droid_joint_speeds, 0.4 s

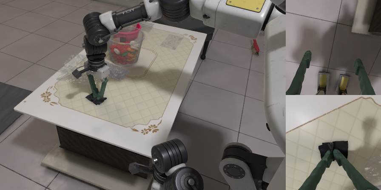R joints 138 9 -126 47 -62 24 58, 819 -230 414, 1 0 -100, 98 -22 1, 2. L joints 43 3 -42 119 0 -113 42, 428 66 331, 0 0 -100, 0 -100 0, 124. Torso joints 10. Camera 381 464 1097, 25 -73 -64, -93 -37 7

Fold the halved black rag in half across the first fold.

[0.02, 0.01, 0.03, -0.01, -0.04, 0.03, 0.03, 0.99, 0.00, 0.00, 0.00, 0.00, 0.00, 0.00, 0.00, 0.00, 0.000]
